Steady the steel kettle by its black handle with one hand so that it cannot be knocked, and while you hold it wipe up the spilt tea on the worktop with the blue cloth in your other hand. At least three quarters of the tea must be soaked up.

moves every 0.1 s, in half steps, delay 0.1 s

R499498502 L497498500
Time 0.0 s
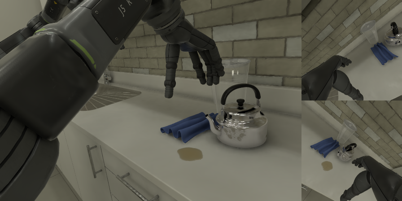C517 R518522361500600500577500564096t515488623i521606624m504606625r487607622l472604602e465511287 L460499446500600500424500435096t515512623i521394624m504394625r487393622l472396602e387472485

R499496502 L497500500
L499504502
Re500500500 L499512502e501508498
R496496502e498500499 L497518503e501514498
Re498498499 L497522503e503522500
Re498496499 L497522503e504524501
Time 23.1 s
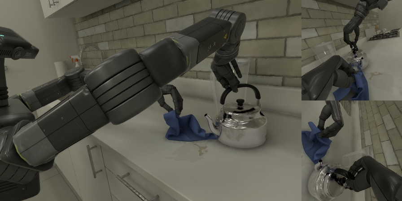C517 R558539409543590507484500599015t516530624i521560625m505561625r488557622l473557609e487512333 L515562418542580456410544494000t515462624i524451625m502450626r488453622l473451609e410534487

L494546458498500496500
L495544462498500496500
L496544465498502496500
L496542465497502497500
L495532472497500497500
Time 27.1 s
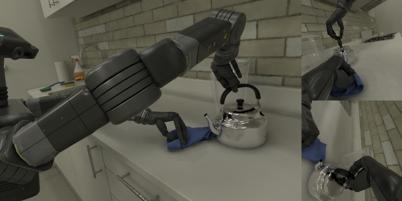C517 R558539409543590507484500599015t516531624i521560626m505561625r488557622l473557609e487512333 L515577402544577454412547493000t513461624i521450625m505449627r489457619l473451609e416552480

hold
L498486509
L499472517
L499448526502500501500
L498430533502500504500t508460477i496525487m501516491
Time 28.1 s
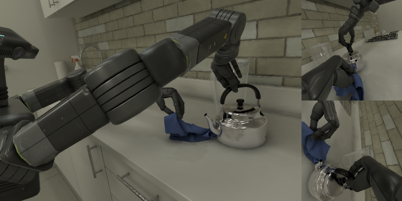C517 R558539409543590507484500599015t516531624i520560625m505561625r488557622l473557609e487512333 L516557423538583459408539494000t514461624i525452625m503449627r488456620l473451609e409528486

L501476598511498515500i494513494
L498482577510498513500
L497488553508500509500
L498494524
L498496509502500501500
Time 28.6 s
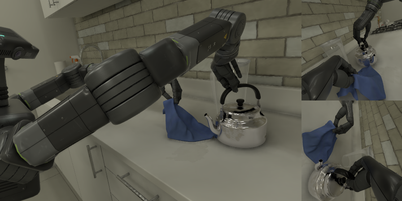C517 R558539409543590507484500599015t515531624i520560625m505561625r488557622l473557609e487512333 L516554440530589466405531496000t514460624i526453625m502449627r488456620l473451609e406527489

hold
hold
hold
hold
hold
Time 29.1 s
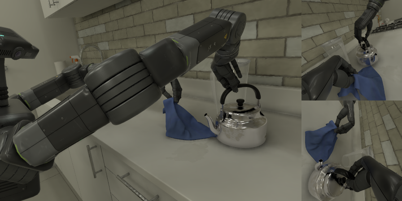C517 R558539409543590507484500599015t515531624i520560625m505561625r488557622l473557609e487512333 L516554441530589466405531496000t514460624i526453625m502449627r488456620l473451609e406527489

hold
L497516503
L499536504
L501558508
L502568510
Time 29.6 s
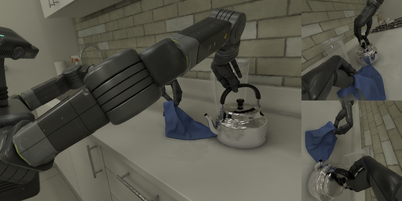C517 R558539409543590507484500599015t515531624i520560625m505561625r488557622l473557609e487512333 L516559441530589466405531496000t514460624i526453625m502449627r488456620l473451609e407530490

L502572510
L499562507
L497544503
Rt498515495i500492497m500495498 L497526500t504478491i493511495m502510495
Rt499505499i500497500m500498500r500499500 L496510499t503486494i494506497m502504497r499494501l498495501
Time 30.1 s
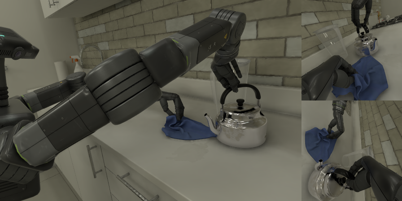C517 R558539409543590507484500599015t515530624i521560625m505561625r488557622l473557609e487512333 L517575443530589466405531496000t513460624i525452625m502449627r488456620l473451609e407537491

Rt500499500i500501500m500501500r500501500l500501500 Lt502502499i497494500m501492499r499488501l498486501
Rt500499500i500501500m500501500r500502500l500502500 Lt503513501i500485501m500483500r499479502l499483500
Rt500499499i500502499m500502499r500503500l500503500 Lt503515502i499483500m501485499r500484501
R497496500t500498500i500502500m500502500r500503500l500503500 Lt502514501i498484499m501490499r501490500l500493499
Rt499496500i500506500m500505500r500507500l500506500 Lt500506500i499493499m501498499r501494500l501495500
